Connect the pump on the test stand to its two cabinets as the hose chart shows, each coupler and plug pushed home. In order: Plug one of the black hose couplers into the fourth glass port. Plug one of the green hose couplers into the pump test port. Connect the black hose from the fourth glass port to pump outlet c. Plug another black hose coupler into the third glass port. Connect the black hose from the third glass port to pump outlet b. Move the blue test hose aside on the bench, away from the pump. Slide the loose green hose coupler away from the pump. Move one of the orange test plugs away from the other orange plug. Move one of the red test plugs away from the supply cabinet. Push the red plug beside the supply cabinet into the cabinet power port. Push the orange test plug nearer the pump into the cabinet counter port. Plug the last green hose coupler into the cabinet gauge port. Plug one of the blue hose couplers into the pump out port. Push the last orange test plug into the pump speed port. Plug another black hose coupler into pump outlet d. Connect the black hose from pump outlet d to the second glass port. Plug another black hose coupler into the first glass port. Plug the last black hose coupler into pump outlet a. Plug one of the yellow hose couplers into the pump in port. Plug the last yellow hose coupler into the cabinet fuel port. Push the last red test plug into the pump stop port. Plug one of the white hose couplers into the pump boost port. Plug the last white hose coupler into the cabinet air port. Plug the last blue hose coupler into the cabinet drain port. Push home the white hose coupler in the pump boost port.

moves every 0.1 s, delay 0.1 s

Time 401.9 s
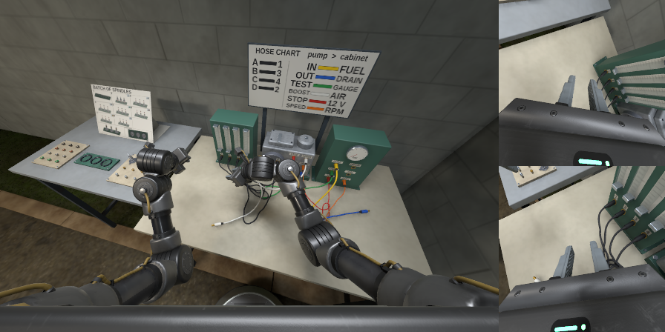C548 R479644365441569543553492585031e553629291 L434629373500574567580459545025e445638278 E500548

R477517473499480496500
R480518472498481496500
R483520471498481495500e499492510
R487520471498481495500e506488515
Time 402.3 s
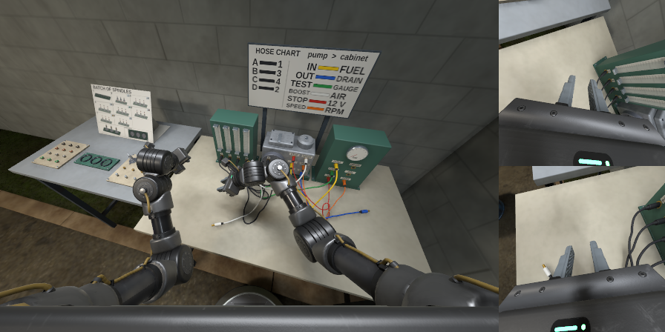C548 R469651354436572525527491596031e549627293 L434629373500574567580459545025e445638278 E500548

R492521470497481495500e509486518
R496521470496481495500e508485519
R499522470495482494500e506484519
R502520473496483495500e504485517
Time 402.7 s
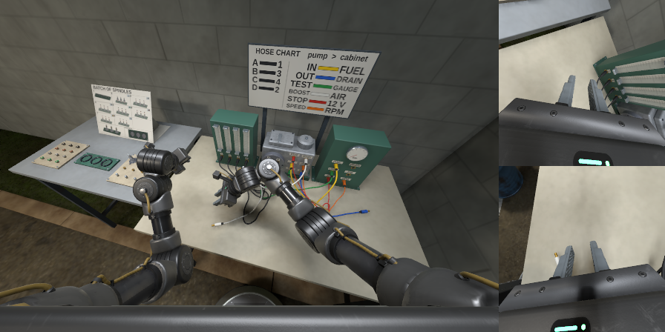C548 R465659343437577506501493600031e552623299 L434629373500574567580459545025e445638278 E500548

R503517477496486495500e502487514
R503512483497490496500e501490510
R503507489498493498500e500492507
R502503495499496499500e501494505
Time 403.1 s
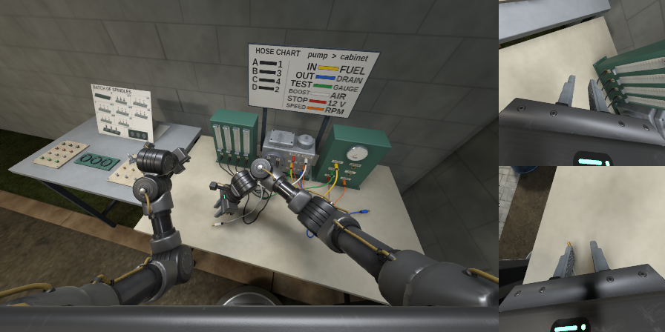C548 R466666333443582490481499598031e553617305 L434629373500574567580459545025e445638278 E500548

R501501498e502495505
Re503496505
hold
hold
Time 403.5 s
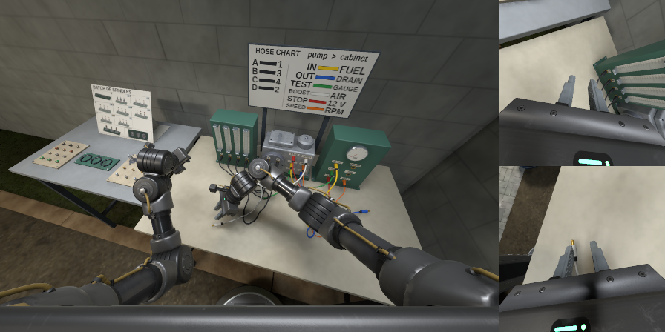C548 R466667332444582487478500597031e554615306 L434629373500574567580459545025e445638278 E500548

hold
R500503497500501500500e504500500
R501508493e508503498
R503514488500502500500e512508495
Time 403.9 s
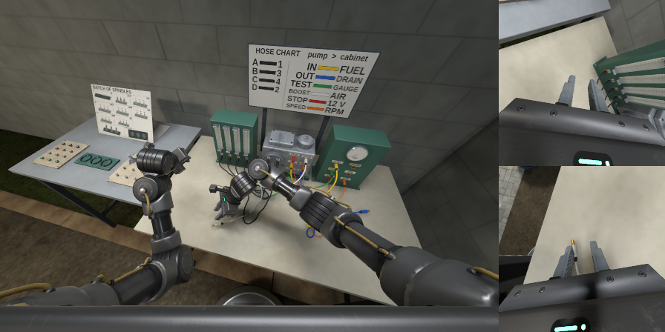C548 R466668331444582488478500598031e555615307 L434629373500574567580459545025e445638278 E500548

R504518485500502500500e512513490
R504520487500502500500e508513489
R502519492
R501514497
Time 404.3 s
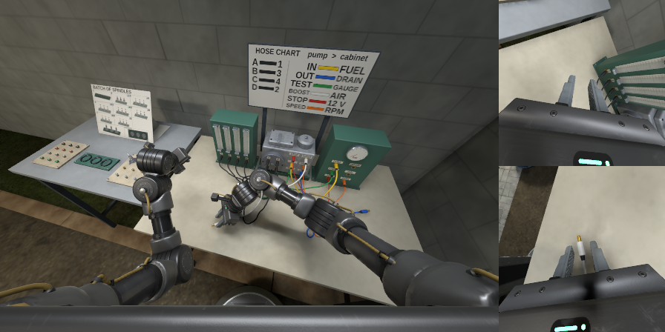C548 R467675326444582489481500598031e558619304 L433629373500574567580459545025e445638278 E500548

R500509499
R500505500
hold
hold
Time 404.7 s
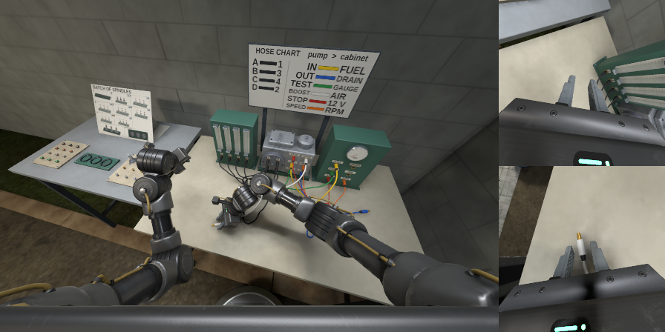C548 R467679326444582489481500598031e559621302 L434629373500574567580459545025e445638278 E500548

R500499500500500500469
hold
hold
hold
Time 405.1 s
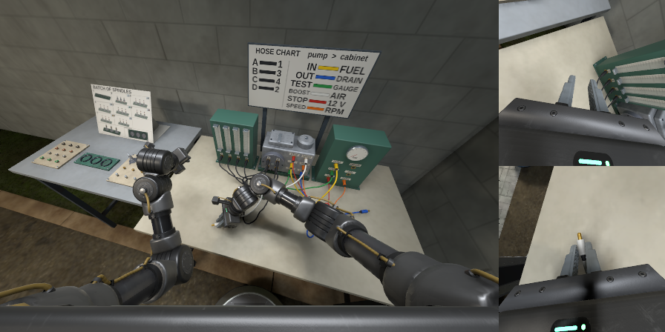C548 R467679326444582489481500598014e559621302 L434629373500574567580459545025e445638278 E500548

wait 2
R501496500
R502491500
R506484501500501500500
R510478502500503500500
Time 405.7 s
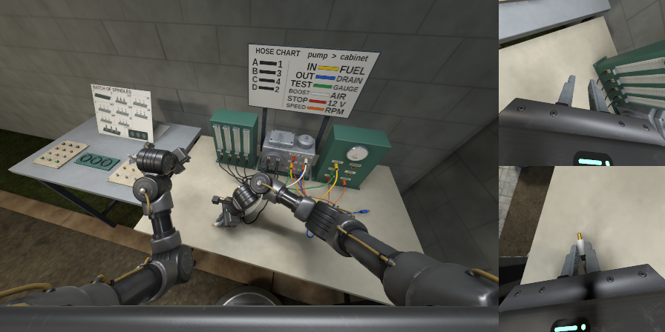C548 R468677326444582489481500598013e559621302 L434629373500574567580459545025e445638278 E500548

R519472504500506500500e525493508
R528470505500510500500e538487512
R539470505500514500500e551482513
R545472505499516501500e555483508
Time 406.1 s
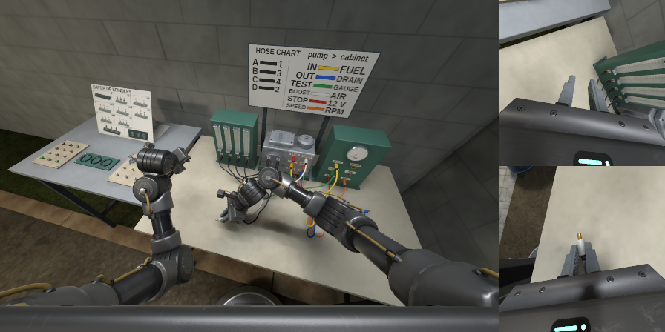C548 R475667327443582495490499599013e569618305 L434629373500574567580459545025e445638278 E500548

R550473506499518501500e554486501
R550473506499519501500e553482500
R551474507500520500500e551480498
R552477507500519500500e548481494
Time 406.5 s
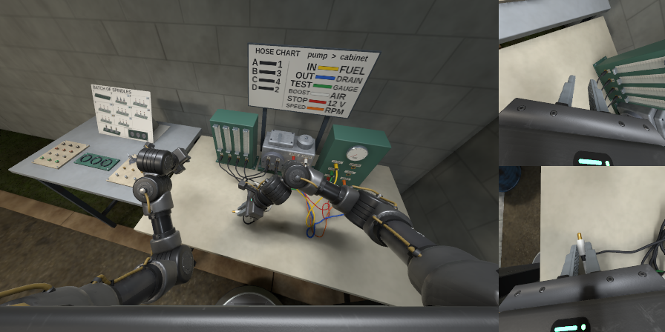C548 R494656329443582508514500599013e590611307 L433629373500574567580459545025e445638278 E500548

R554479508500520500500e550476493
R555482508500520500500e549475490
R555484507499519500500e545478486
R557486507500519500500e544482480
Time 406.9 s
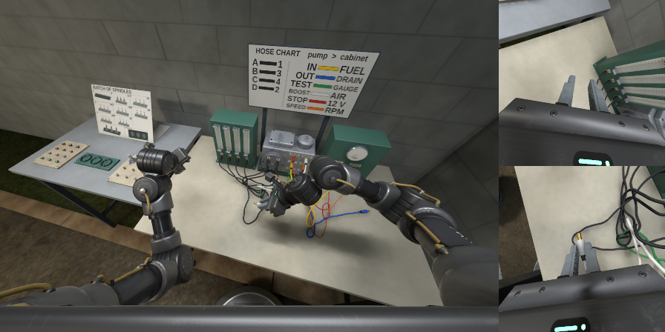C548 R515647332447582524541500591013e610602304 L434629373500574567580459545025e445638278 E500548

R557486507500520500500
R557487507500520500500
R557486507500520500500
R557487507500519500500
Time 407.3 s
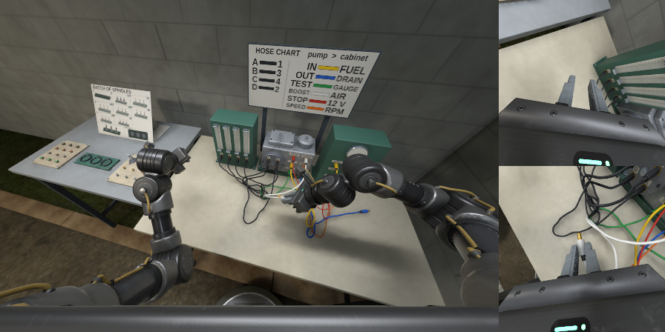C548 R538641334456582537564500577013e627594295 L434629373500574567580459545025e445638278 E500548

R558487507500519500500
R558489507500520500500
R558492508500520500500
R557496510500520500500
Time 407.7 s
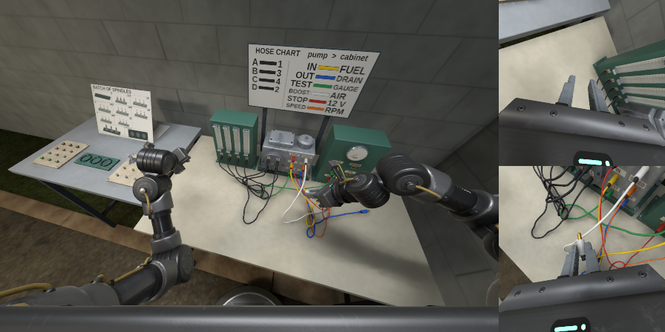C548 R561636337467581548582500557013e641586283 L434629373500574567580459545025e445638278 E500548

R558500513500520499500
R557503513500519499500
R558505514501519500500
R558507514501520500500
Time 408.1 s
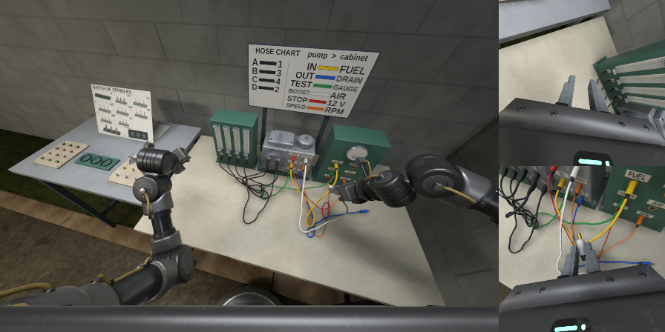C548 R584635341481582554595500532013e650580271 L433629373500574567580459545025e445638278 E500548

R554510515500520500500
R548513517500520499500
R538521523500520499500
R527528527501520499500
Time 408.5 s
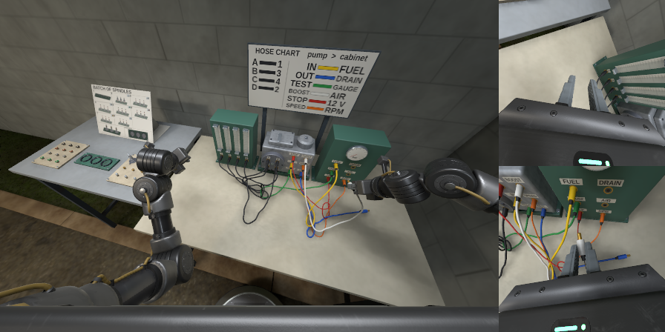C548 R606639348496582558600501505013e653577264 L433629373500574567580459545025e445638278 E500548

R515532527500518500500
R507531526500516500500
R502524519500511499500
R499515512501507499500
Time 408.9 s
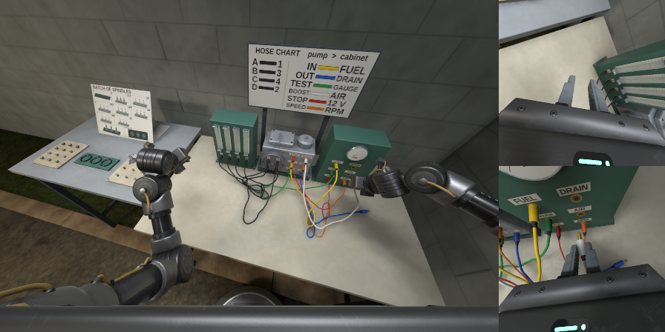C548 R615651358511582557598501480013e648586270 L433629373500574567580459545025e445638278 E500548

R499507505
R499503501500501500500
hold
hold
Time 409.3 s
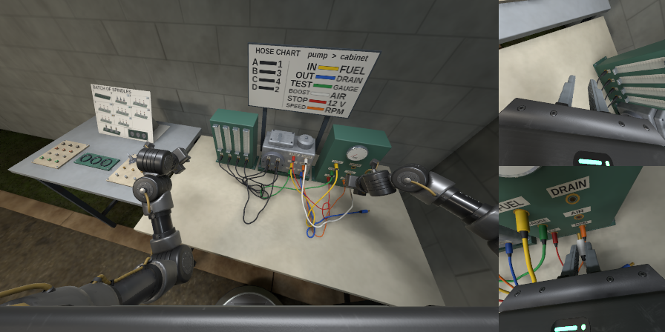C548 R615655361515581556597500474013e645589273 L434629373500574567580459545025e445638278 E500548

hold
hold
R499499500
R500499501
R501500504
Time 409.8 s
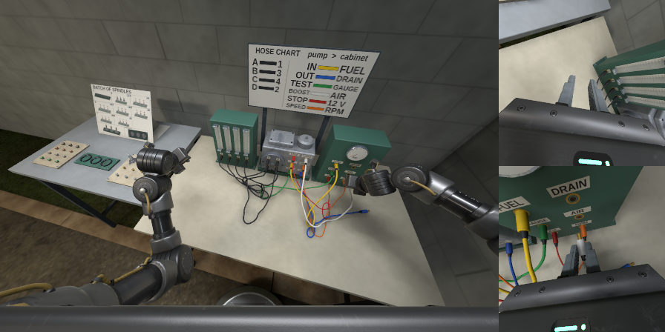C548 R615655361515581556597500474013e645589273 L433629373500574567580459545025e445638278 E500548

R504500507
R505500510
R506499512
R506499513499500500500
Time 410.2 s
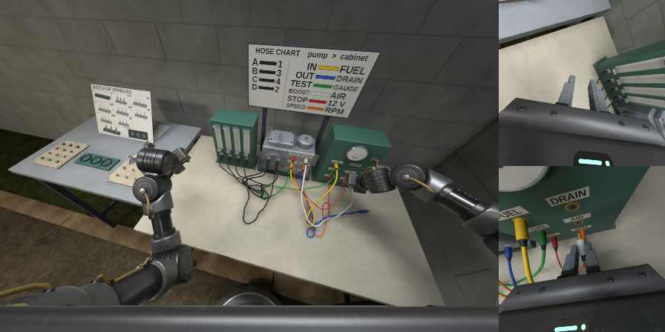C548 R616655364515581556597500474013e644590274 L433629373500574567580459545025e445638278 E500548

R505499512
R503499510
R502499508
R502499507
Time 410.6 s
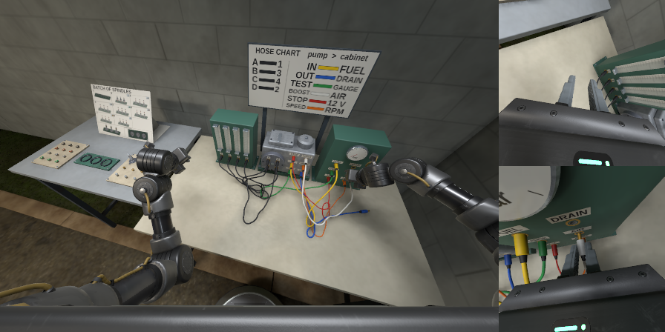C548 R618655369515582555597500474013e643590277 L434629373500574567580459545025e445638278 E500548

R501499505
hold
R500499505
hold
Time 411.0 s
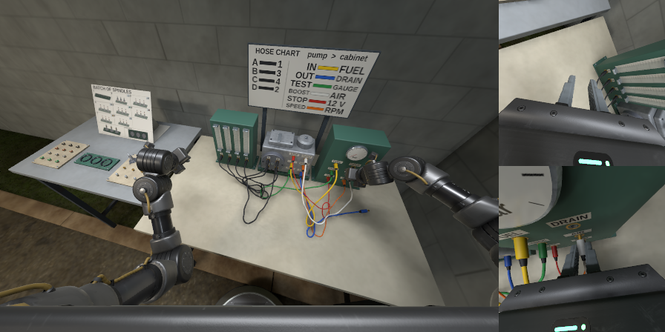C548 R619655370515582555597499474013e642590279 L434629373500574567580459545025e445638279 E500548

hold
L499500500
hold
R500500504502500500500
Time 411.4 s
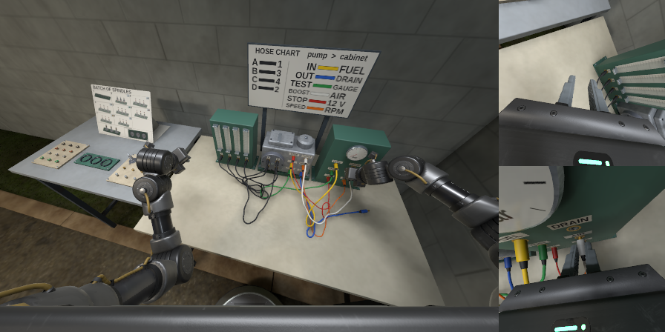C548 R619655370515582555597499474013e642590279 L433629373500574567580459545025e445638278 E500548

R501500507503500500500
R502500513503500500500
R504499517503500500500
R504499517
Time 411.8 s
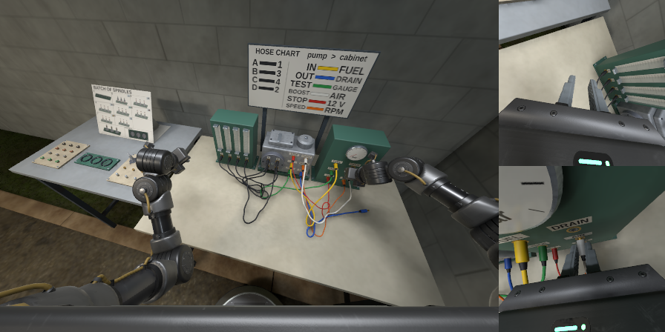C548 R619656372515581556597500474013e642591280 L433628373500574568580459545025e445638279 E500548

R502499513503500499500
hold
hold
R501499507502501501500
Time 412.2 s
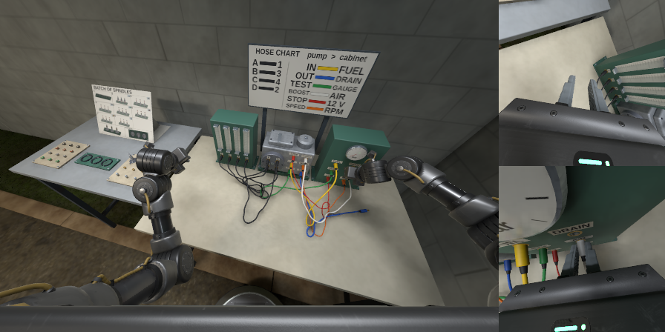C548 R620656374516581556597499475013e641591281 L433628373500574568580459545025e445638280 E500548

R500499503500501501500
R499499500
R498499498500500500500
R499499498 L500500500
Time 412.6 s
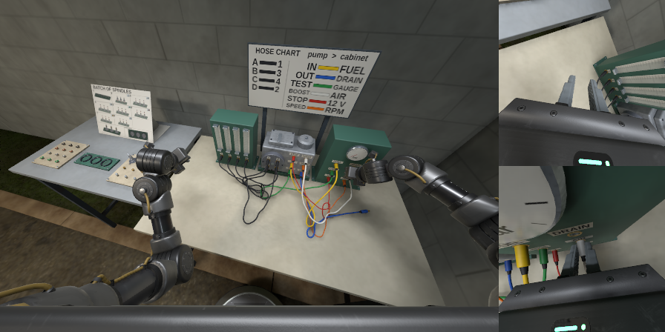C548 R619655372516582555596500474013e641591279 L433629373500574567580459545025e445638278 E500548

hold
hold
R499499499500500500512
R499498499
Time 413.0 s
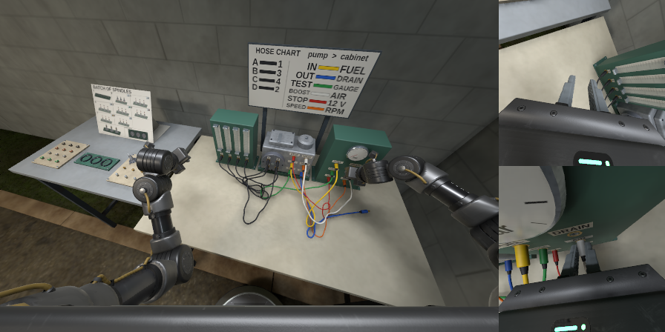C548 R619655372515582555596500474013e641591279 L433629373500574567580459545025e445638278 E500548

R498492495
R497484489
R495475481e510484494 L500500500
R494469477
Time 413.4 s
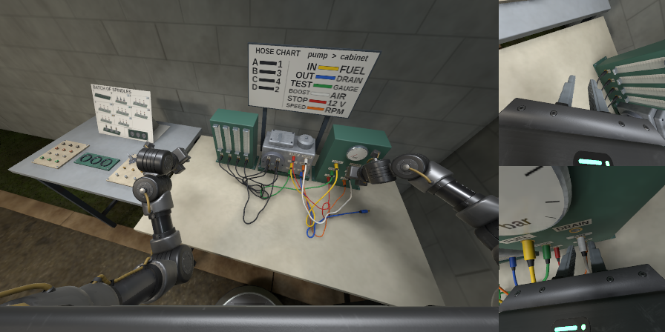C548 R619651369515582556596500474025e642589278 L433629373500574567580459545025e445638278 E500548

R495470479
R495478483
R497488491
hold
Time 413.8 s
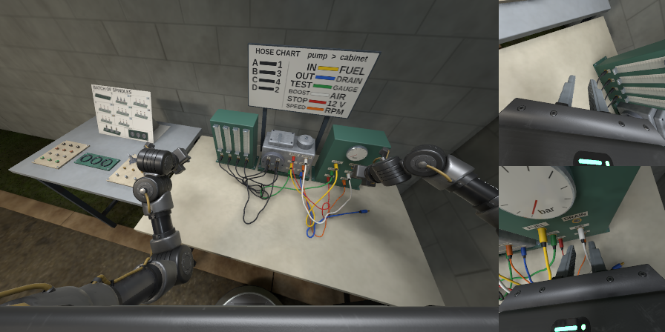C548 R616641361515581556596500474025e646583276 L434629373500574567580459545025e445638278 E500548

hold
hold
hold
hold
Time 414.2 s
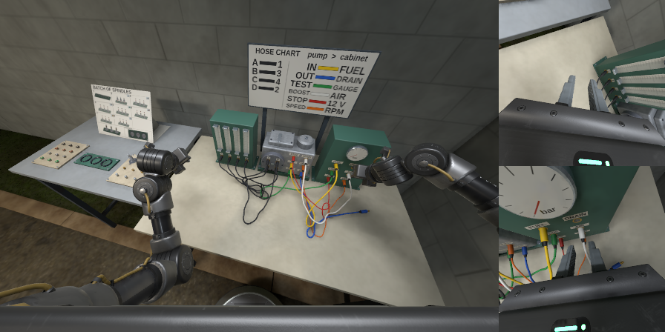C548 R616641361515582555596500474025e646583276 L433629373500574567580459545025e445638278 E500548

hold
hold
R499500500
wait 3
R503501496500502500500
R507503492500505500503
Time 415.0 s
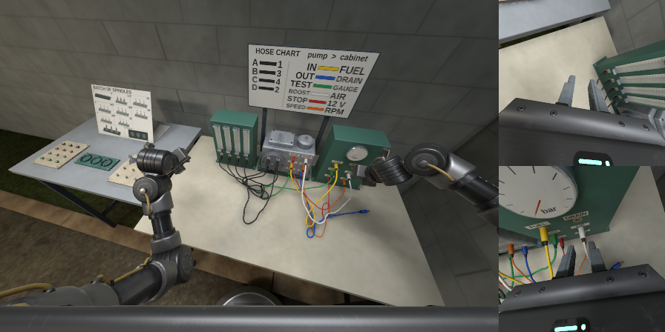C548 R616641361515582555596500473025e646583276 L434629373500574567580459545025e445638278 E500548

R514507485500509500500
R520510478500513500506
R525513471500516500500
R526515468500519500500
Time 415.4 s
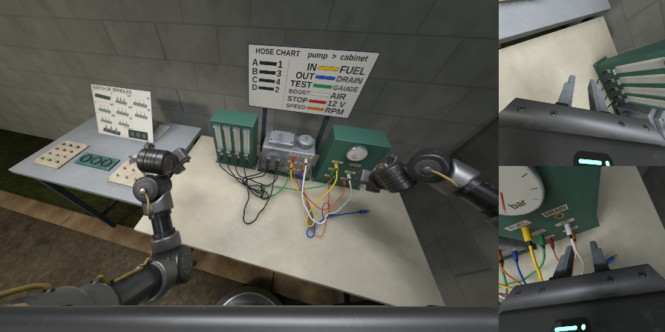C548 R622644354523582553592500460031e648583273 L434629373500574567580459545025e445638278 E500548

R524519470500520500500
R518524475500520500504
R512530480500520500500
R506534485500520500500
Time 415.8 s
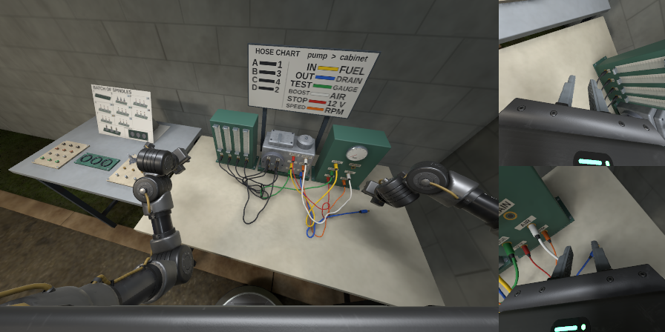C548 R631652343536582545578500437035e649584269 L434629373500574567580459545025e445638278 E500548

R501533490500518500500
R499530493500515500500e479536506
R500522495500511500500e481535499
R501516495499507500500e486527497
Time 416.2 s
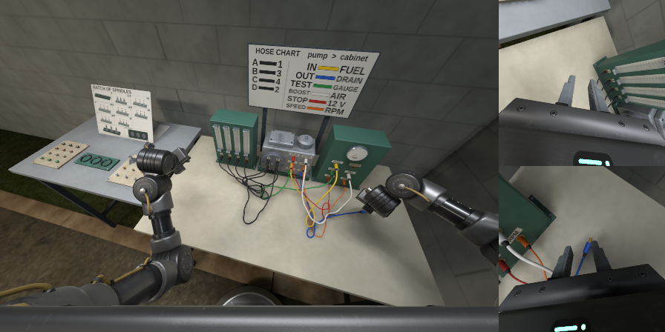C548 R631665339545582535561501421035e644594271 L434629373500574567580459545025e445638278 E500548

R502507498500504499500
hold
hold
hold
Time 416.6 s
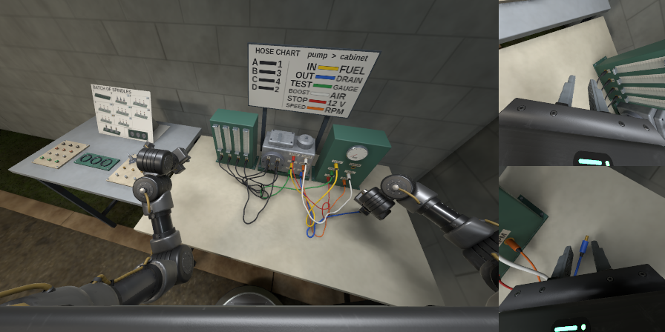C548 R632667338547582533556500417035e640601271 L434629373500574567580459545025e445638278 E500548

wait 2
R500504500
R501508501
R502515502
R503519502
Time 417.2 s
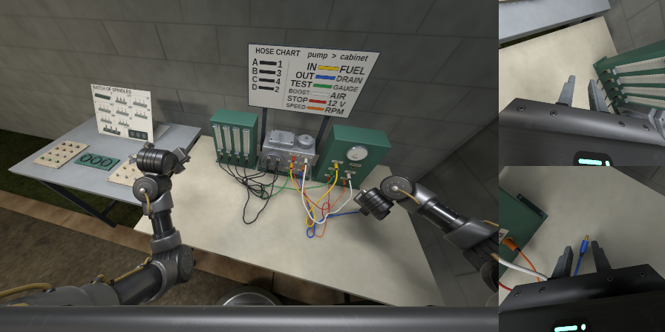C548 R632669338547582533557500418035e640601270 L434629373500574567580459545025e445638278 E500548

R503519501
R502516501500500500500
R501511500
R499508499
